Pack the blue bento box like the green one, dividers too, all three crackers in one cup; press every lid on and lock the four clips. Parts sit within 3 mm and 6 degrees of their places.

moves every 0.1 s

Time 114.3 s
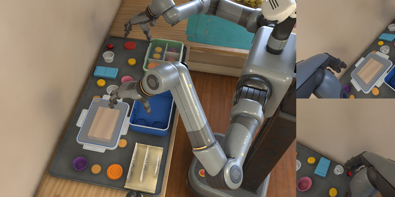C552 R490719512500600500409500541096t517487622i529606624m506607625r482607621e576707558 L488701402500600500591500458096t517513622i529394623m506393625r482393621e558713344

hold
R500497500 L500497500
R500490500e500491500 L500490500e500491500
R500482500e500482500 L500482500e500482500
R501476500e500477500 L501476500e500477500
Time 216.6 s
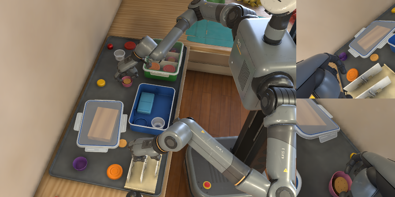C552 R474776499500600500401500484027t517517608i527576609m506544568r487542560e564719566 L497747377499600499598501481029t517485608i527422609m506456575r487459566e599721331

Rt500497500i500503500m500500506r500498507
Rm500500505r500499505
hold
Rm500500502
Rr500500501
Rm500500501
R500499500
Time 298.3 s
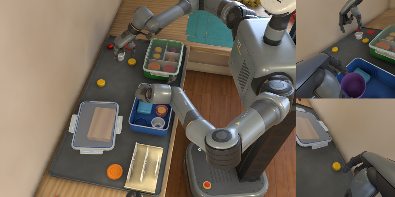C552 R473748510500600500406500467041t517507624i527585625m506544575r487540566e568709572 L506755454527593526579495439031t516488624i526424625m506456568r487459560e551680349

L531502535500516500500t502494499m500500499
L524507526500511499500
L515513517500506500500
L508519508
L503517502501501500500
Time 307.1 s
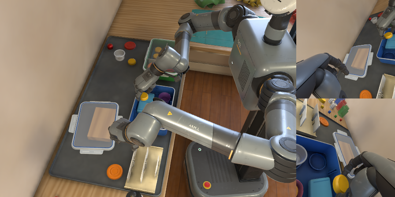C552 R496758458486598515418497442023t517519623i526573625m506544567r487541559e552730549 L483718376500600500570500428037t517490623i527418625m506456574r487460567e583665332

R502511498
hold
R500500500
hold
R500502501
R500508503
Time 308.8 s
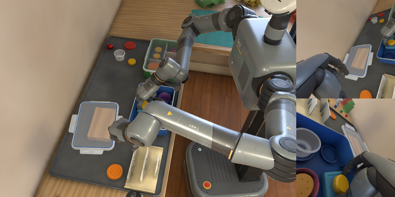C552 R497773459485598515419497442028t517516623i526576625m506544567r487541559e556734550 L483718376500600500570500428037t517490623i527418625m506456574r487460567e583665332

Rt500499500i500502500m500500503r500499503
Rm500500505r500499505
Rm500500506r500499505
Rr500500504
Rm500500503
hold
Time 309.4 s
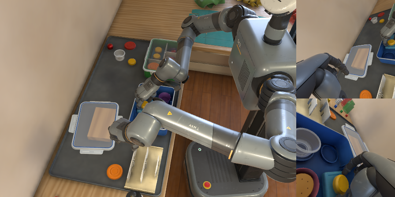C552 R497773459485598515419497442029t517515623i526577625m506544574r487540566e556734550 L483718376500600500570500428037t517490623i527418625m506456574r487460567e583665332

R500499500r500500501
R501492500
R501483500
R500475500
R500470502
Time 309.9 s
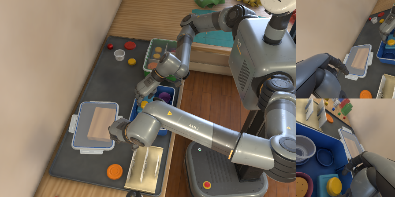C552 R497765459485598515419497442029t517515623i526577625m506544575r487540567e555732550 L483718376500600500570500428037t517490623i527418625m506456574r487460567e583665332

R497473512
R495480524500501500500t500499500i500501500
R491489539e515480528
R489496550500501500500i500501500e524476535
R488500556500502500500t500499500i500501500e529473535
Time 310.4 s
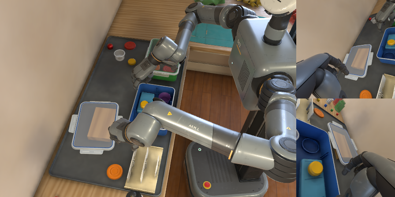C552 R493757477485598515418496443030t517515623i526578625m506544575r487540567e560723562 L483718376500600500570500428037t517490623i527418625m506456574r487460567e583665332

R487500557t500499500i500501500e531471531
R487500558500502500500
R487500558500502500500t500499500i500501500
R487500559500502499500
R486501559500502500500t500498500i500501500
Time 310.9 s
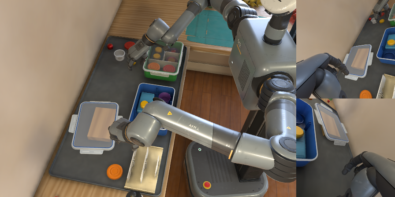C552 R485757509487598515416497446031t516514623i526579625m506544575r487540567e577705576 L483718376500600500570500428037t517490623i527418625m506456574r487460567e583664332

R487505558501502500500i500501500
R488510555501502500500i500501500
R489517549500502500500i500501500
R491524540500502500500
R494526525
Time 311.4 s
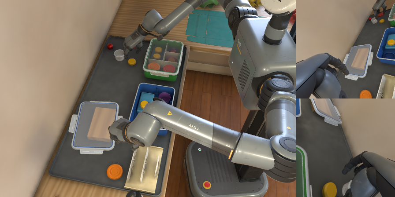C552 R480766535487598516414497449033t516512623i527580625m506544575r487540567e584696579 L483718376500600500570500428037t517490623i527418625m506456574r487460567e583664332

R497522511
R500513502
hold
hold
hold
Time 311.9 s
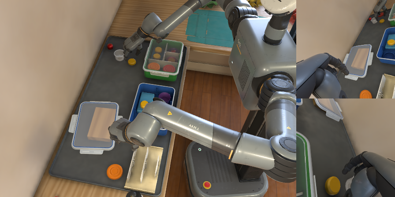C552 R479771536487598516414497449033t516512623i527580625m506544575r487540567e584700579 L483718376500600500570500428037t517490623i527418625m506456574r487460567e583664332

R500508499t501501500i500499500
R499515497t501505500i500495500m500500499r500500499
R499517498t500502500i500498500m500501500r500500501
R500515499t500504500i500497500m500500499r500500499
R500509500t499500500i500501500m500500501r500500501
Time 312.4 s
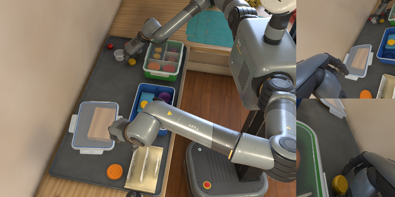C552 R479778535487598516414497449028t517516623i526577625m506544574r487540566e583705578 L483718376500600500570500428037t517490623i527418625m506456574r487460567e583664332

R500503500
Rt500499500
Rt501502500i500497500
Rt500505500i499495500
Rt500505500i499495500
Rt500504500i500494500
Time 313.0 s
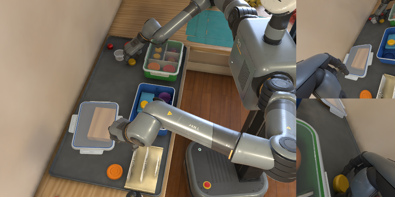C552 R479778535487598516414497449024t517519624i526574625m506544575r487540567e583706578 L483718376500600500570500428037t517490623i527418625m506456574r487460567e583664332

Rt500501500i500498500r500500499
Rt501504500i500494499m500500498r500500498
Rt501505499m500500497r500500497
Rt501507499i500493499m500500497r500500497
Rm500500497r500500497
Rm500500497r500500497
Rm500500497r500500497
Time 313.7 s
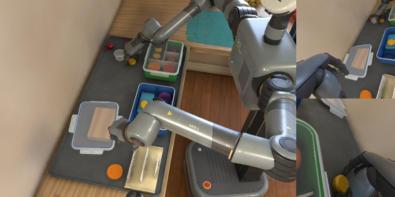C552 R479778535487598516414497449023t516519624i526572625m506544571r487540562e583706578 L483718376500600500570500428037t517490623i527418625m506456574r487460567e583664332

R500498500
R500489500m500500497r500501498
R501478499
R502467493
R505460485
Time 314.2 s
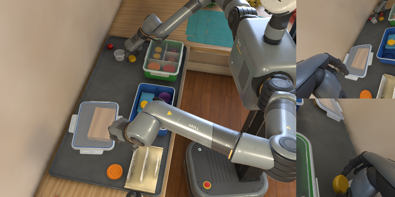C552 R479769534487598516414497449023t516519624i526572625m506544567r487541560e584700579 L483718376500600500570500428037t517490623i527418625m506456574r487460567e583664332

R508462475e498478501
R511469466
R514481456
R517494447
R518499443
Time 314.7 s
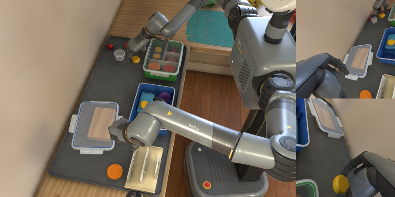C552 R486756514487598516414497449023t516519624i526572625m506544567r487541560e581699578 L483718376500600500570500428037t517490623i527418625m506456574r487460567e583664332

R518500441
R518500441
R518500442
R517500446e469531475
R516501452
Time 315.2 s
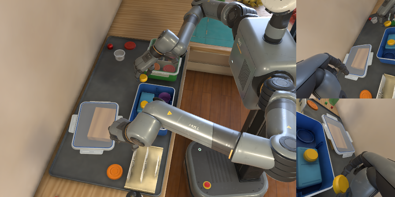C552 R496756483487598516414497449023t516519624i526572625m506544567r487541560e566719567 L483718376500600500570500428037t517490623i527418625m506456574r487460567e583664332

R512502464
R508504476
R505511488
R502516495
R500512499
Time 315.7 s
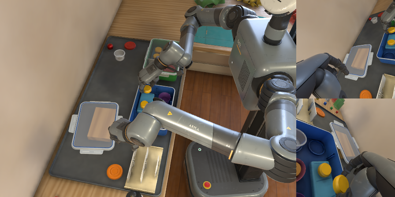C552 R499759471487598516414497449023t516519624i526572625m506544567r487541560e561727559 L483718376500600500570500429037t517490623i527418625m506456574r487460567e583665332

hold
hold
hold
R501507502
R501515503
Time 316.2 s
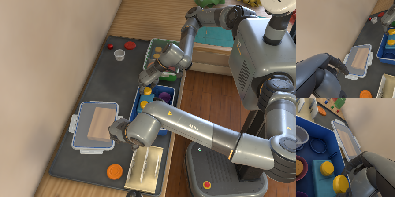C552 R500764471487598516414497449023t516519624i526572625m506544567r487541560e561727559 L483718376500600500570500428037t517490623i527418625m506456574r487460567e583665332

R500521503
R500521501
R500517500
R500512500t501504500i500495499
R500507500t500501500i500498500
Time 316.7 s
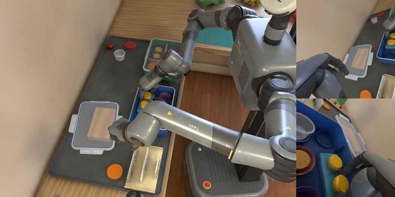C552 R500772472487598516414497449023t516518624i526572625m506544567r487541560e564730559 L483718376500600500570500428037t517490623i527418625m506456574r487460567e583665332

Rt500499500i500501500
Rt500499500i500502500
Rt500498500i500502500
Rt500498500i500503500
Rt500497500i500503500
Rt500499500i500504500m500500504r500499503
Ri500502500m500500506r500499505
Rt501500500m500500506r500499505
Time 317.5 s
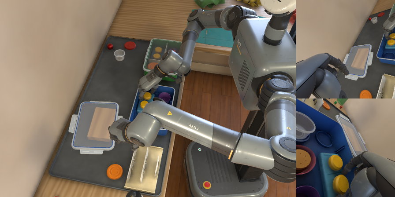C552 R499773472487598516414497449029t516515624i526578625m506544571r487540563e565731559 L483718376500600500570500428037t517490623i527418625m506456574r487460567e583665332

Rm500500504r500500504
hold
hold
R501491500m500500501
R501482499e493492501
R500474499
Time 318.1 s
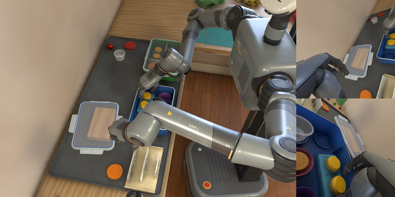C552 R500769472487598516414497449029t517515624i526578625m506544575r487540566e563729560 L483718376500600500570500428037t517490623i527418625m506456574r487460567e583665332

R499470502501500500500t500499500
R495472510501501501500
R490477521501503501500t500498500i500502500
R482484535502504501500t500498500
R477492546503504502500
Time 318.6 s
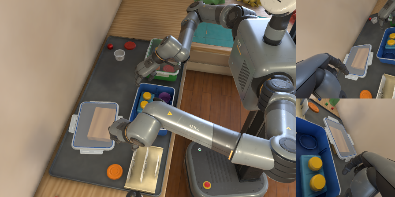C552 R496756478486597518413496451031t517514624i526579625m506544575r487540566e563721564 L483718376500600500570500428037t517490623i527418625m506456574r487460567e583665332

R475497551504505502500t500497500i500503500
R473498554504505502500t500498500e517475518
R473499554503505502500t500496500i500504500e516475516
R474500553503505502500
R473500553503505502500t500496500i500503500
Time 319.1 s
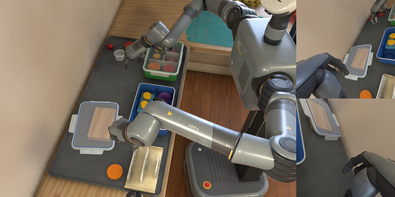C552 R482755506485596525409496459037t517510624i527583625m506544575r487540566e572709573 L483718376500600500570500428037t517490623i527418625m506456574r487460567e583665332

R473499554503505502500t500497500i500503500
R473500554504505502500t500496500i500503500
R474502552504505502500t500496500i500504500
R477510545503505502500
R482518537503504502500
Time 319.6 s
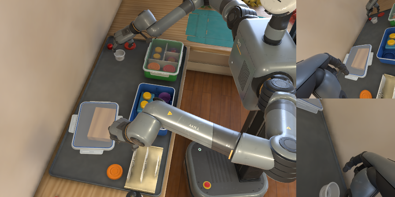C552 R467757537485593533405496468045t517504624i527588625m506544575r487540566e575705575 L483718376500600500570500428037t517490623i527418625m506456574r487460567e583665332

R489523523502503502500
R495521510
R499513502
R500504500
hold
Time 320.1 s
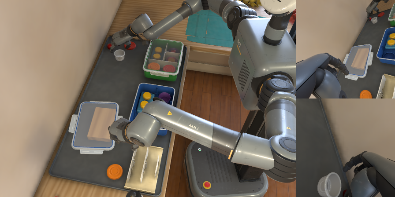C552 R463765544484593535405494471046t517504624i527589625m506544575r487540566e574709574 L483718376500600500570500428037t517490623i527418625m506456574r487460567e583665332

hold
R500509498i500502500
R499517497500500499500t500504500i500497500m500500499r500500499
R499520498t500501500i500500499m500501500r500500501
R500516499t500502500i500498500m500500501
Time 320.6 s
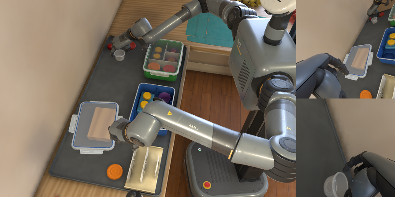C552 R463771543485593535404495471044t517505624i527588625m506544575r487540566e574713573 L483718376500600500570500428037t517490623i527418625m506456574r487460567e583665332

R501510500t500502500i500499500m500499500r500500501e500502499
R500503500t501505500i500495500m500500497r500500497
Rt500499500i500500499m500500499r500500499
Rt500503500i500496500m500500499r500500499
Rt500499500i500498500m500500502r500500502
Rt500502500i500494500
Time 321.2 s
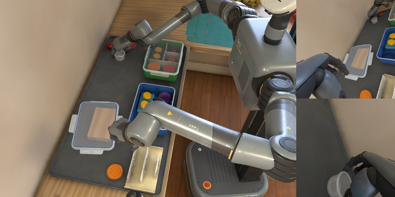C552 R463773543485593534404495471039t517508624i527583625m506544574r487540566e573714572 L483718376500600500570500428037t517490623i527418625m506456574r487460567e583664332

Rt500502500i500495500
Ri500495500
Rt500502500i500495500
Rt500499500i500498500
Rt500504500i500496500m500500498r500500498
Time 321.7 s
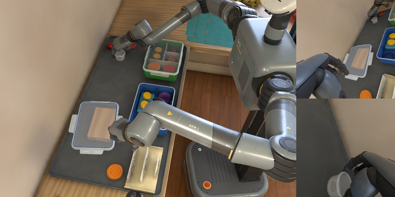C552 R463773543485593535404495471036t517509624i526578625m506544575r487540567e573714573 L483718376500600500570500428037t517490623i527418625m506456574r487460567e583664332

Rm500500497r500500497
Rt500506500i499496500m500500497
Rt501506500i500495500m500500497r500500497
Ri500495499m500500497r500500497
Rt501506500i500494499m500500497r500500497
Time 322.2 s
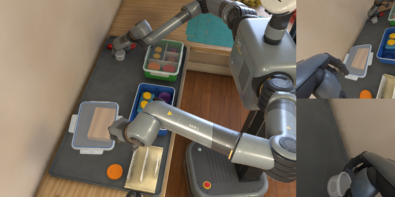C552 R463773543485593535404495471034t517510624i526577625m506544570r487540563e573714573 L483718376500600500570500428037t517490623i527418625m506456574r487460567e583664332

R500498500m500500497r500501498
R500488500
R501477499
R503466493
R505459484500499500500
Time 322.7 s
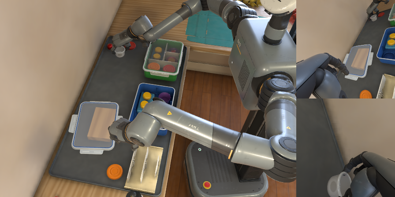C552 R464764542485593535404495471034t517510624i526577625m506544568r487541561e574709574 L483718376500600500570500428037t517490623i527418625m506456574r487460567e583664332

R507461473500494500500
R510470464500489500500
R514483454500481500500
R517494446500475499500
R518499442500471499500
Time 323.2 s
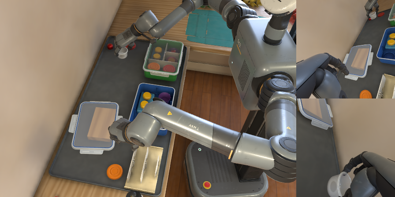C552 R470751521476592530416495446034t517510624i526577625m506544568r487541560e573704575 L483718376500600500570500428037t517490623i527418625m506456574r487460567e583664332

R518500440499470500500e491498497
R518500441499471500500e488501495
R518500441499471499500
R518501441499471499500
R517501441500470500500
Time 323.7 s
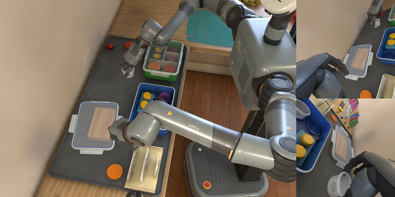C552 R479751488465593512456495410034t517510624i526577625m506544568r487541560e565706571 L483718376500600500570500428037t517490623i527418625m506456574r487460567e583665332

R517500441500470500500
R517499441499470500500
R517500442499471499500
R517500442500471500500
R516500444500472500500
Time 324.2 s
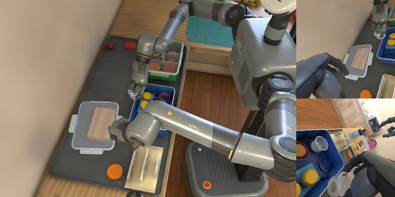C552 R488751455463593492510495401034t517510624i526577625m506544568r487541561e549710558 L483718376500600500570500428037t517490623i527418625m506456574r487460567e583665332

R514501449499475500500
R511509461499482500500
R507517474500490500500
R505522485
R502521493
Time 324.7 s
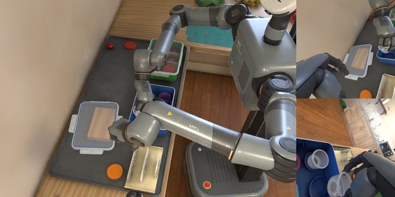C552 R494757436467593482538495408034t517510624i526577625m506544568r487541561e539715544 L483718376500600500570500428037t517490623i527418625m506456574r487460567e583665332

R501514499
R500505501500500500500
hold
hold
R501507500500500501500
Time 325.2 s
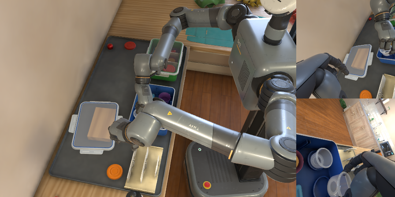C552 R494761436467593482538495408034t517510624i526577625m506544568r487541561e540717544 L483718376500600500570500428037t517490623i527418625m506456574r487460567e583665332

R502515501500500502500
R502520501500500502500
R501520500
R500517500
R500512500t500504500i500496500r500500499
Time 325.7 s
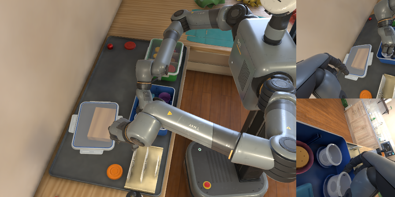C552 R494770436465592482538496408034t517510624i526577625m506544568r487541561e542721544 L483718376500600500570500428037t517490623i527418625m506456574r487460567e583665332

R500506500t500501500i500499500
Rt500499500i500501500r500500501
Rt500499500i500501500r500500501
Rt500498500i500502500
Rt500498500
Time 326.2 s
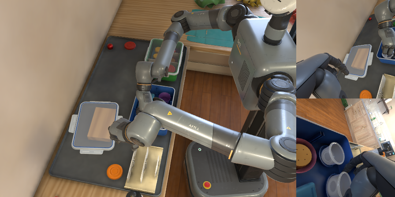C552 R494772436465592482538496408036t516509624i526579625m506544568r487541561e542722543 L483718376500600500570500428037t517490623i527418625m506456574r487460567e583665332

hold
Ri500503500m500500502r500500501
Rt500501500i500504500m500500504r500499503
Rt500502500m500500505r500499504
Rm500500505r500499504
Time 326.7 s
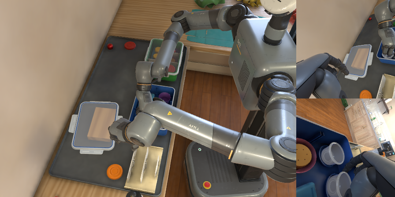C552 R494772436465592482538496408039t516508624i527583625m506544571r487540563e542722543 L483718376500600500570500428037t517490623i527418625m506456574r487460567e583665332

Rr500500503
hold
R501499501m500500501 L499501500500499500500t500501500i500499500
R505491503 L497510501499493501500
R508481505 L493522502497486501500t500503500i500497500
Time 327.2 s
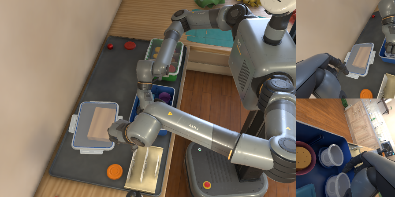C552 R496769437465592482538496408038t516509624i527583625m506544575r487540566e542721544 L482721376500600499575500434038t517491623i527417625m506456574r487460567e583665332

R507472507500501500500t500499500i500499500 L490535502495478502500
R504467510500504499500t501504500i500495500m500500498r500500499e501483513 L486544503494472503500i500497500
R496470520499513496500t501500500i500500499m500500501r500500501 L484549505494469503500t500503500i500497500
R489477532498523493500i500501500m500500501 L484550506494467504500
R484485544497530492500t500499500m500500501r500500501 L483551506494467504500t500504500i500496500
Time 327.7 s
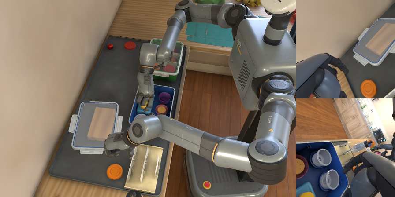C552 R494755448468594488513492401037t517510624i527583625m506544575r487540567e546714553 L474746377500599488598497482044t517495623i527412625m506456574r487460567e575670334

R482491551497533491500 L483551506494467505500e462525515
R481494553497533491500 L484549505494468505500t500504500i500496500e460527520
R480494554497533491500 L486547504494471504500e462528523
R481494553497533491500 L491538502496482502500
R481494553497534491500 L495527500499493501500
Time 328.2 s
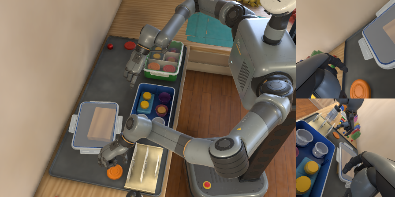C552 R484751478481598499452490413037t517510624i527583625m506544575r487540567e560709567 L467769379504598479596502527050t517499623i528408625m506456575r487460567e556684344

R481494554497534492500 L499513499500498501500
R481494554497533492500 L501504499
R481494553497533491500
R482495549498531492500
R486496539499524494500
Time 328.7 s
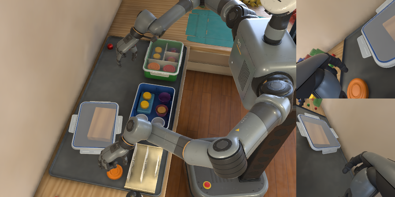C552 R475749505497600501410497456037t517510624i527583625m506544575r487540567e568703573 L467771378503598480596503528050t517499623i528408625m506456574r487460567e555686344

R490497527499517495500
R495498514499509498500
R498499504500503500500 L500500500
hold
hold
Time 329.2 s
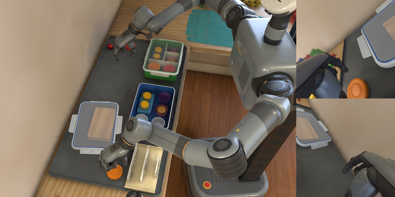C552 R473748511500600500406500467037t517510624i527583625m506544575r487540567e568702573 L467771378503598480596503528050t517499623i528408625m506456574r487460567e555686344

L501508499t500499500i500501500
R501500500 L503517497t500496500i500503500
L503520497t500498500i500501500
L501517499500500500500t500497500i500501500
L500510500t500501500i500501500
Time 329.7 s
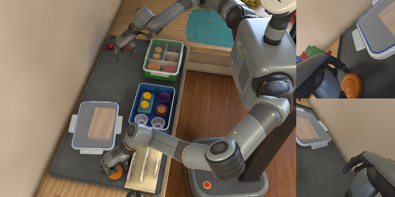C552 R473748510500600500406500467037t517510624i527583625m506544575r487540567e569702573 L468779377503598479596503528047t517496623i528410625m506456575r487460567e555690345

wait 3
Lt501497501i500502500
Lt501495500i500504500
hold
L500503500i500504500
L500504500t501496500i500505500
Lt501495500
